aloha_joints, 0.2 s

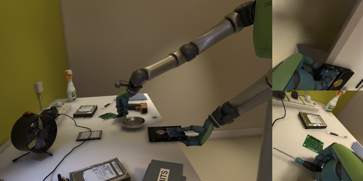R joints 57 14 -63 39 17 -74 100, 715 -280 36, 8 2 -100, 39 -92 1, 13, tips 12 32 125, 22 59 126, 5 61 126, -12 66 122, -27 70 109. L joints 63 15 -126 88 -9 -52 -80, 527 -25 4, 84 -54 -6, -5 -18 98, 11, tips 17 -30 126, 22 -57 124, 5 -54 121, -12 -53 120, -28 -62 109. Camera 878 607 373, -25 -94 -24, -96 27 -4
[1.097, 0.255, -2.199, 1.528, -0.149, -0.902, -1.393, 0.11, 0.017, -0.030, 0.126, 0.022, -0.057, 0.124, 0.005, -0.054, 0.121, -0.012, -0.053, 0.120, -0.028, -0.062, 0.109, 0.991, 0.248, -1.092, 0.680, 0.294, -1.286, 1.751, 0.14, 0.012, 0.032, 0.125, 0.022, 0.059, 0.126, 0.005, 0.061, 0.126, -0.012, 0.066, 0.122, -0.027, 0.070, 0.109]

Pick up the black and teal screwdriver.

[1.096, 0.254, -2.200, 1.524, -0.147, -0.901, -1.393, 0.00, 0.019, -0.054, 0.119, 0.021, -0.049, 0.121, 0.005, -0.047, 0.118, -0.012, -0.053, 0.120, -0.027, -0.063, 0.109, 0.991, 0.247, -1.093, 0.677, 0.294, -1.285, 1.751, 0.00, 0.016, 0.059, 0.116, 0.021, 0.044, 0.118, 0.005, 0.045, 0.117, -0.012, 0.065, 0.122, -0.027, 0.070, 0.109]
